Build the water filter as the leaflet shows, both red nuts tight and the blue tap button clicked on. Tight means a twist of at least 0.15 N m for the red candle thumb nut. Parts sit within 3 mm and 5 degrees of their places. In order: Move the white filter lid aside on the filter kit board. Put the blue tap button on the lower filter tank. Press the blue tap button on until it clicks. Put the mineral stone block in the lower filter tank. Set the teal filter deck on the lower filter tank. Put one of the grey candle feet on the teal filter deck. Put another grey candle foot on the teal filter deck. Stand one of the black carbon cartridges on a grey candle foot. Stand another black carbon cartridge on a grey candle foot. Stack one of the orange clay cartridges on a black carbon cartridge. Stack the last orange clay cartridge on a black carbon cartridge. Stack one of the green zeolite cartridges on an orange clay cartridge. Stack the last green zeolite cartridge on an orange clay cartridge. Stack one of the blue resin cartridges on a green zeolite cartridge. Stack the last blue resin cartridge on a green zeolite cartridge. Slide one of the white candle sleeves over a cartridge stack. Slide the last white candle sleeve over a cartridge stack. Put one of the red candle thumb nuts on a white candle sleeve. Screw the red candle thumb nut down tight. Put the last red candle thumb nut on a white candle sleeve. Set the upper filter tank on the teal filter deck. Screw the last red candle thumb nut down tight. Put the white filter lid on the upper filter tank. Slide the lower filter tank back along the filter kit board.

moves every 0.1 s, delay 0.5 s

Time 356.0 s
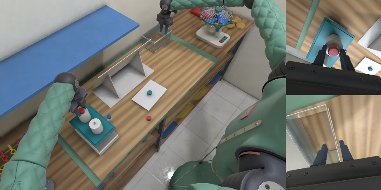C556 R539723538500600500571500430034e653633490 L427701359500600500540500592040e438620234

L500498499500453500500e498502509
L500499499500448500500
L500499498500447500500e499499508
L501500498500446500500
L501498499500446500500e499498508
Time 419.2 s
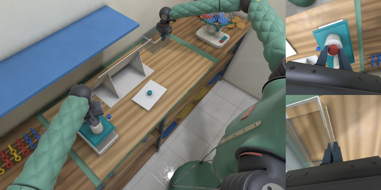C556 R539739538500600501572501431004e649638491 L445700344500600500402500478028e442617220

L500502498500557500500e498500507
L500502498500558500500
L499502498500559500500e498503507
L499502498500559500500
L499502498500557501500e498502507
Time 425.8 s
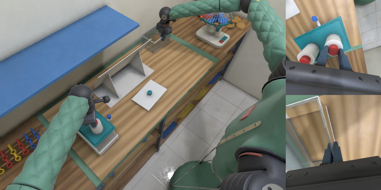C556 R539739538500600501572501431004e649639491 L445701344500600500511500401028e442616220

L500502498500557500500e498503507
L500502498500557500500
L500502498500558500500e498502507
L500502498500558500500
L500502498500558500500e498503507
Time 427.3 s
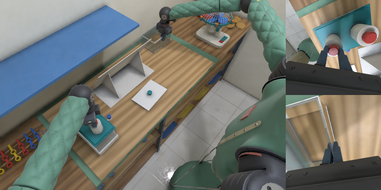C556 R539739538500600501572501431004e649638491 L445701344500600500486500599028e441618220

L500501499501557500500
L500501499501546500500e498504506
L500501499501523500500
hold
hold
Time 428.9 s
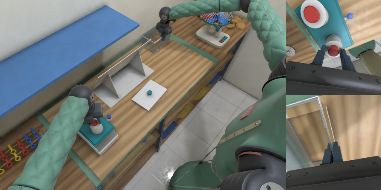C556 R539740538500600501572501431004e649638491 L445701344500600500599500515040e441618220

L500499498500442500500e498500507
L501499498500444500500
L501498499500443500500e498499508
L501499499500442500500
L500498499500443500500e498500507
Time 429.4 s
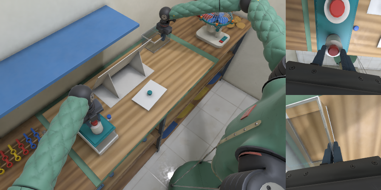C556 R539739538500600501572501431004e649638491 L445701344500600500570500572040e441618220

L500499498500442500500
L500499498500442500500e498500507
L501500498500442500500
L500498499500442500500e498499508
L500499499500443500500
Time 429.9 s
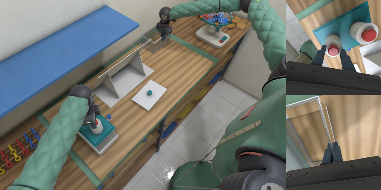C556 R539740538500600501572501431004e649638491 L445701344500600500473500596040e441617220

L500499499500443500500e498499507
L501499498500444500500
L501499498500443500500e498499506
L501499498501443500500
L500499498501442500500e498502506
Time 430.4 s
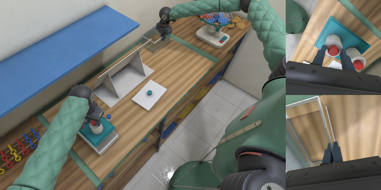C556 R539740538500600501572501431004e649638491 L445701344500600500403500525040e442617220

L500499498500443500500
L500499499500442500500e498499508
L501500499500443500500
L501498499500443500500e498499507
L500498498501442500500
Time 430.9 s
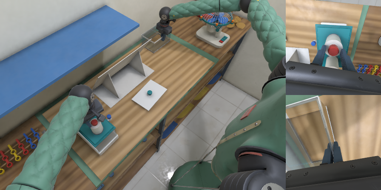C556 R539739538500600501572501431004e649638491 L445701344500600500429500430040e442616220

L500499498501443500500e498501506
L500499498500447500500
L500498499500466500500
hold
hold
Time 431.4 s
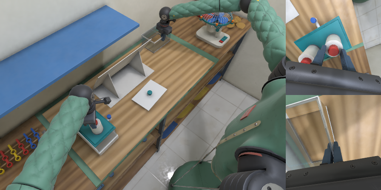C556 R539739538500600501572501431004e649638491 L445701344500600499525500403040e442615220

L501499498500500500477
hold
hold
hold
L500499499500501500500e498499507
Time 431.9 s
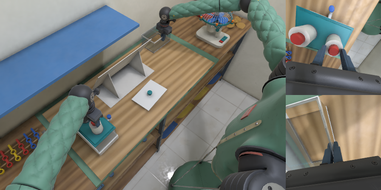C556 R539739538500600501572501431004e649638491 L445701344500600500583500444040e441616220

L500501499500508500500e498499508
L500502499500518500500
L500503499500534500500
L500503498500548500500e498503506
L500503498500556500500
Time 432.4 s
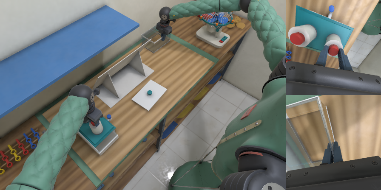C556 R539739538500600501572501431004e649638491 L445701344500600500583500444028e441616220

L500503498500557500500e498503506
L500502498500558500500
L500502498500559500500e498503507
L500502498500558500500
L500502498500558500500e497505507
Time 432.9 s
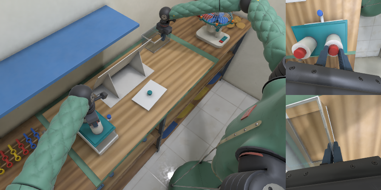C556 R539739538500600501572501431004e649638491 L445701344500600500541500409028e442615220

L500502498500558500500
L500502498500558500500e498501508
L500502498500558500500
L500502498500557500500e498504507
L500502498500559500500
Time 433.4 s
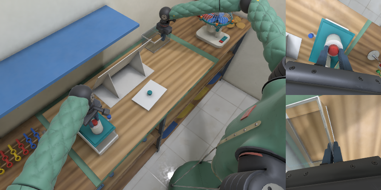C556 R539740538500600501572501431004e649639491 L445701344500600500441500419028e442616220

L500502498500558500500e497504509
L500502498500558500500
L500502498500559500500e498501508
L500502498500559500500
L500502498500558501500e498503507
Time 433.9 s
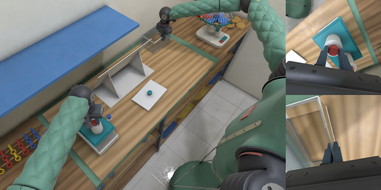C556 R539739538500600501572501431004e649638491 L445701344500600500400500509028e442617220

L500502498500558501500
L500502498500559500500e498503507
L500501499500561500500
L501501499500559500500e497504507
L501500499500560500500
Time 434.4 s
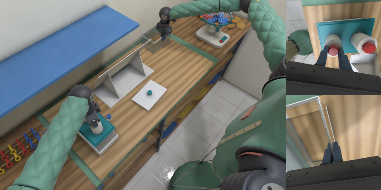C556 R539739538500600501572501431004e649638491 L445701344500600500457500590028e441617220

L501500498500559500500e498501507
L501500498500559500500
L500500498500556500500e498502508
L500499499500536500500
hold
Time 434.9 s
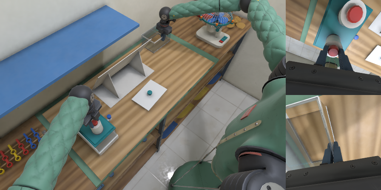C556 R539739538500600500572500431004e649638491 L445701344500600500556500583030e441618220

hold
hold
L500499498501501500515
hold
L500499498500501500500
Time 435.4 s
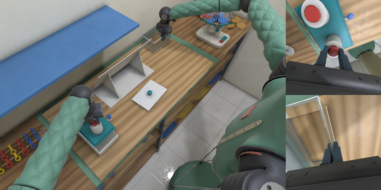C556 R539740538500600501572501431004e649638491 L445702344500600500599500515029e441618220

hold
L501492499500496500500
L501480499500488500500
L500477499500477500500e500491504
L500486498500465500500e499495507
L501496498500457500500e498500507
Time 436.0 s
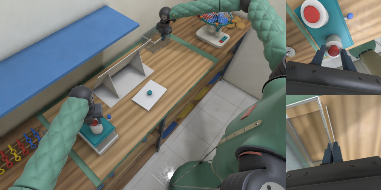C556 R539739538500600501572501431004e649638491 L445702344500600500599500514043e441618220

L500499499500454500500e498499507
L500500499500453500500
L500499498500453500500
L501498498500454500500e498499506
L501499498500453500500
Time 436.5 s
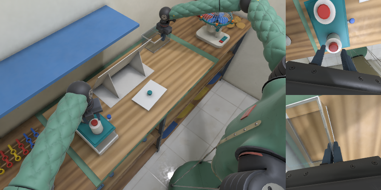C556 R539739538500600501572501431004e649638491 L445695344500600500590500544043e442615219

L500499499500453500500e498498508
L500500498500454500500
L500498499500464500500
L501499499500481500500
hold
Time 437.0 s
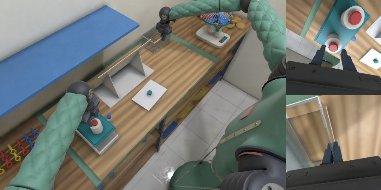C556 R539739538500600501572501431004e649638491 L445695344500600500528500596043e442615219

hold
L500498498
R501494498 L500496496
R501487498 L500493492
R500475498 L499490483e503497491
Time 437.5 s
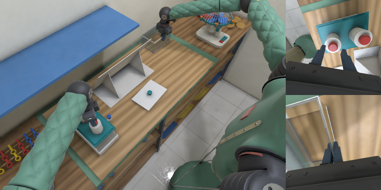C556 R539739538500600501572501431004e649638491 L445695344500600500462500592043e442614219

R500461497 L498488471e507498479
R501449494 L497488460e511501466
R502443490 L497489451e515505459
R504442487500498500500 L498493447
R504444483500496500500 L501497446500500500500
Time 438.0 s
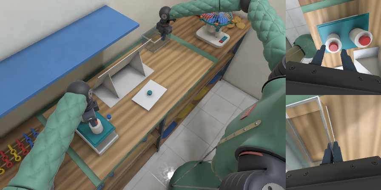C556 R539738537500600500572500431004e650638491 L445694343500600500462500592043e442614218

R504446479500494500500 L503503447
R506448476500493500500e509485498 L504509448
R507450471500491500500e509487498 L504513448
R507452467500490501500e509489498 L503514448
R507456463500489500500e507491498 L501513451
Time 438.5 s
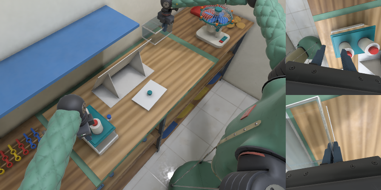C556 R540714534500600500573500432004e657630490 L443689323500600500462500592043e451615197

R508459461500488500500e506491498 L500511455
R508462457499488500500e506493498 L499509463
R507465455499487500500e506493498 L499506475
R507468454500486500500e506492498 L500503486
R507472453500486501500
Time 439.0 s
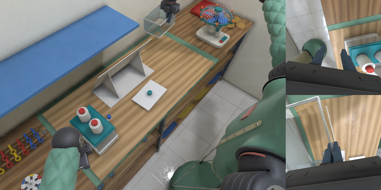C556 R543688521500600500582500443004e666623488 L445694296500600500462500592043e466624171

R506473449499485501500
R506476449499485500500
R504476447500485500500
R503478445500484500500
R501480445499484500500e488489502
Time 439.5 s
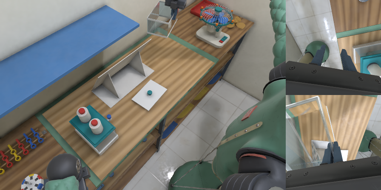C556 R547669499501600500593500463004e673619486 L445699279500600500462500592043e478630158

R499482445499484500500e482486502
R496482445499484501500
R493484445499484501500
R490485445500484500500
R487487445500484500500e460482504
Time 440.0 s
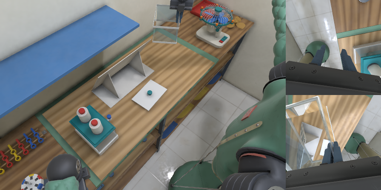C556 R550657472500600501599500490004e674616486 L445699279500600500462500592043e478630157

R483488446499484501500e456480502
R480489448499485501500e452481501
R476491449499485500500e445482500
R473492451499485500500e441484498
R470495454499486501500e440485495
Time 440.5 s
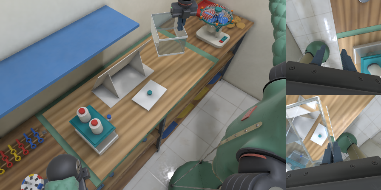C556 R547649444501600501598499518004e664610487 L445699279500600500462500592043e478630158

R467497456500487501500e438487493
R464499459500487501500e436490490
R462501461499488501500e437493487
R459503463499488501500e437495485
R458506466499489501500e438500483
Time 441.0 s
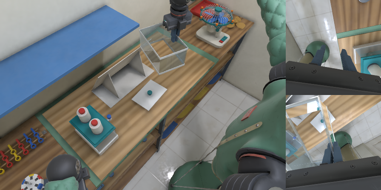C556 R535644418501600500589499545004e640599487 L444699279500600500462500592043e478630158

R457508469499490501500e440502481
R456510471500491501500e442504479
R455511473500493501500e444506478
R455513475499496501500e447509477
R454514477499498501500e450510476
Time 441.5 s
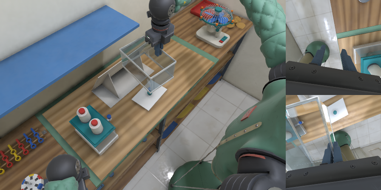C556 R515645396501600500577499564004e608593481 L444699279500600500462500592043e478630158

R454515479e451511474
R453517480e452514473
R453519481e454515472
R453521483e456517471
R454521485e459517471
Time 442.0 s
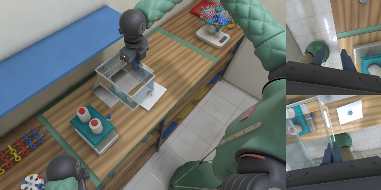C556 R491651380501600500567499574004e580594470 L444699279500600500462500592043e478630158

R455523486
R459525488
R469523491
R482517496
R493510500
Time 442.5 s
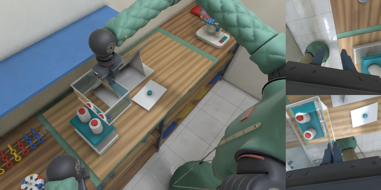C556 R466662369501600500566499575004e557599457 L444699279500600500462500592043e478630158

R499503502
R502499501
hold
hold
hold
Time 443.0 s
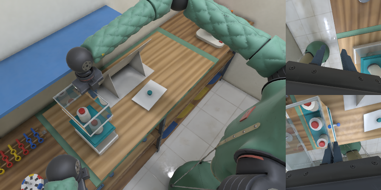C556 R447674363501600500566499575004e543607446 L444699279500600500462500592043e478630158

hold
R502498502 L503499502
R502498502
hold
hold
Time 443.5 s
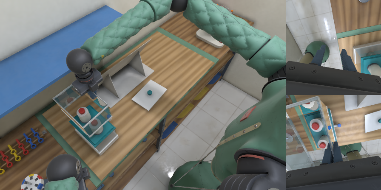C556 R447675363500600500566500575004e543607445 L444699279500600500462500592043e478630158

hold
R500505501499500502500
R498513502498500503500
R499525502
R501533501
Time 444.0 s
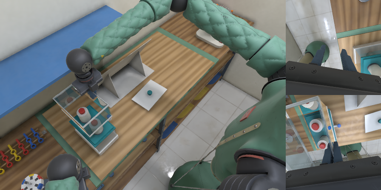C556 R446675364500600500566500575004e543608446 L445699279500600500462500592043e478630158

R501538500e490523494
R501538500
R502533500
R503529500
R502519500
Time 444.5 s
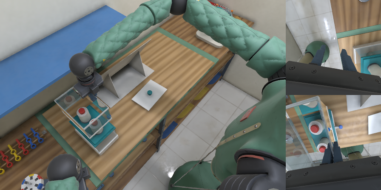C556 R446684364498600499566502575004e543612447 L445699279500600500462500592043e478630158

R501512500
R501505500
R501503500
R501501501
hold
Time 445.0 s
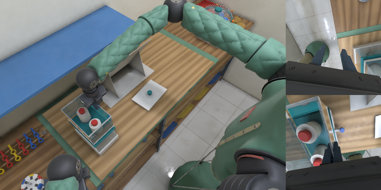C556 R446702364498600499566502575004e541621447 L445699279500600500462500592043e478630158

hold
hold
R501499501500500500516
hold
hold
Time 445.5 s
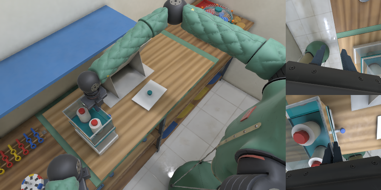C556 R446705364498600499566502575004e541624446 L445699279500600500462500592043e478630158

hold
R502496500
R502492500
R502486500500500500532
R502475500
R503466502
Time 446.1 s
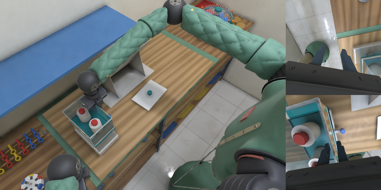C556 R445705364498600499566502575020e541624446 L445699279500600500462500592043e478630158

R510468508
R520476516
R531489526e522495521
R539501533e529500527
R542511535e531507528
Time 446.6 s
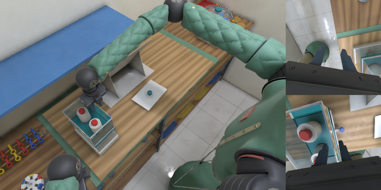C556 R446698364498600499566502575041e541621447 L445699279500600500462500592043e478630158

R541517534500500499500e531510526
R538523532
R536527531
R536530530
R535530530
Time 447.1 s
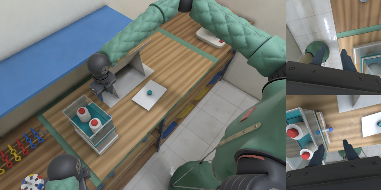C556 R459692376498600499566502575052e553615457 L445699279500600500462500592043e478630158

R536530531501500499500e530514518
R537530530
R537528530
R538529531
R538528531
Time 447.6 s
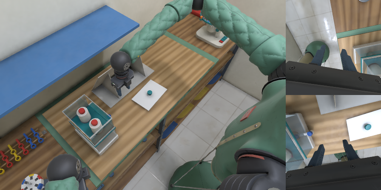C556 R478706392499600499566502575052e572621471 L445699279500600500462500592043e478630158

R538530530e535514513
R534528527e531512510
R530526524e525511507
R521522516e516513504
R512514510e506509501
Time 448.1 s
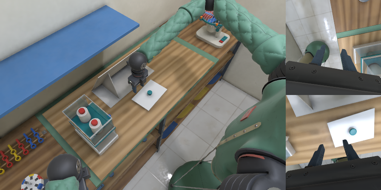C556 R497721409499600500566501575052e591628481 L445699279500600500462500592043e478630158

R505506504
hold
hold
hold
R502503500
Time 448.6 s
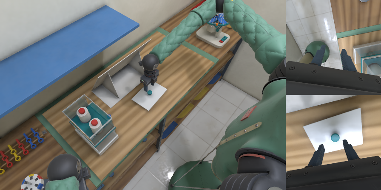C556 R511735420500600500566501575052e608634487 L445699279500600500462500592043e478630158

R502509500
R502518500
R501524500
R502526500
R502525501
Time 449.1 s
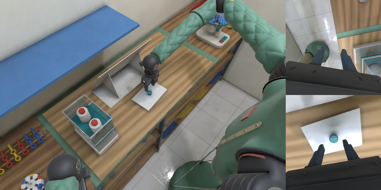C556 R511737421500600500566500575052e609635487 L445699279500600500462500592043e478630158

R501517501
R501511500500500500500
R501504500
hold
hold
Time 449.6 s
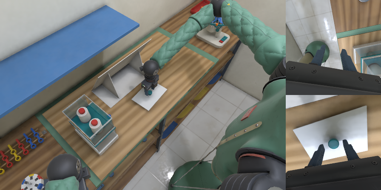C556 R512748421500600500566500575052e607641487 L445699279500600500462500592043e478630158

R501499500500500500467
hold
hold
hold
hold
hold
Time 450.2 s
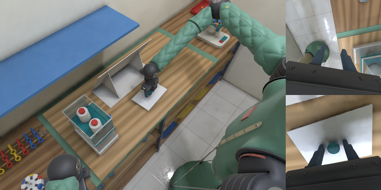C556 R512752421500600500566500575052e606644486 L445699279500600500462500592043e478630158

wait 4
R502492500
R501484500500501500500e497492500
R498472497500504500500e495485500
R494462492500507500500
R487454486500511500500
R482452481500515500500
R479455477500517500500
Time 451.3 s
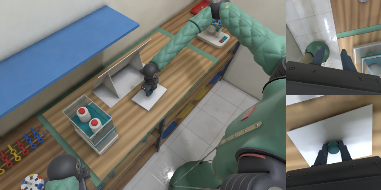C556 R512752421500600500566500575031e606644486 L445699279500600500462500592043e478630158

R478459475500518500500e470485490
R477461474500519500500e468485489
R478463475500519500500e467486487
R479466475500519501500e469489487
R480467476500519501500e472488488
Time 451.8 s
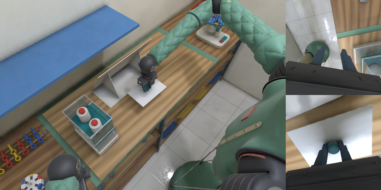C556 R506732415500600500577500563031e602635485 L445699279500600500462500592043e478630158

R482469477500519500500e472488487
R482468477500519500500e472487486
R483468477500519500500e472489485
R483467477500519501500e473487484
R482468477500520501500e473486483
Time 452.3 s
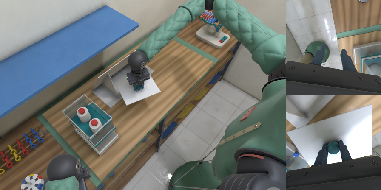C556 R494713402500600500594500534031e588626480 L445699279500600500462500592043e478630158

R482470476500519500500e472488482
R478471475500519500500e469488479
R475476474500519500500e466490476
R470482473500519501500e464493473
R466485472500519501500e462495470
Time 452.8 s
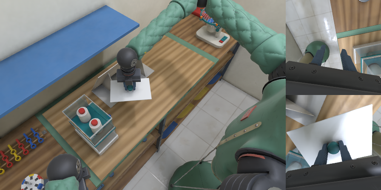C556 R484697390500600500600500499031e576618474 L445699279500600500462500592043e478630158

R462490470500519501500e459498466
R459492469500519501500e458500463
R457495469500518501500e457504460
R457498470500516500500e459505458
R459501472500512501500
